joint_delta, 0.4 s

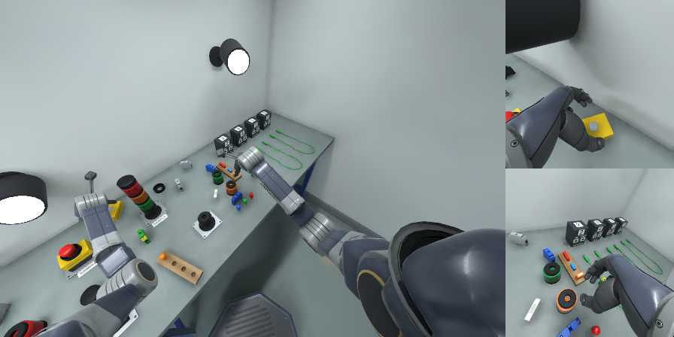R joints 12 38 -40 78 5 -70 57, 628 -77 948, 13 29 -95, 94 -35 2, 28, tips 15 26 124, 24 68 125, 7 68 125, -10 40 66, -21 39 59. L joints 15 38 18 54 -34 -48 79, 637 509 885, 55 -2 -84, -2 -100 2, 74, tips 15 -2 124, 24 -91 126, 6 -91 125, -10 -41 66, -22 -40 59. Torso joints 656. Base. Camera 112 -19 1517, 66 -17 -73, -25 -97 0

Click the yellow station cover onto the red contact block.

R500500500500500500500499t500500500i500500499m500500500r500500500l500500500 L510504498437476551534499t500500500i500500500m500500500r500500500l500500500 B500500500
